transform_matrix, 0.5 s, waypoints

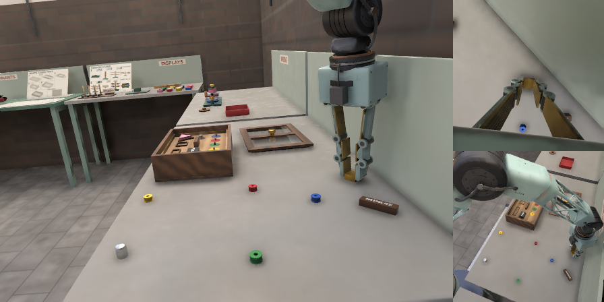R 488 -797 32, 5 -7 -100, -78 -62 0, 27. Base. Camera -211 -519 328, 95 3 -31, 0 -100 -9
matrix: 0.620 -0.783 0.055 0.488 -0.780 -0.622 -0.070 -0.797 0.089 0.001 -0.996 0.032; gripper: 0.027
base: 0.000 0.000 0.000

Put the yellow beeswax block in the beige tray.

matrix: 0.599 -0.799 0.053 0.505 -0.796 -0.601 -0.069 -0.767 0.087 -0.001 -0.996 0.073; gripper: 0.018
